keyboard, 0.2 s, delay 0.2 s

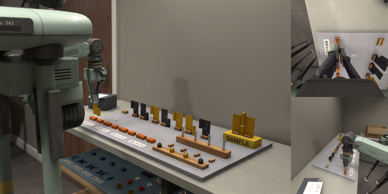R -229 312 1400, 0 100 1, 73 -1 68, 2. Base. Camera 425, 0 21 98, 100 -2 0

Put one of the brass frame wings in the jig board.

> f2 x2
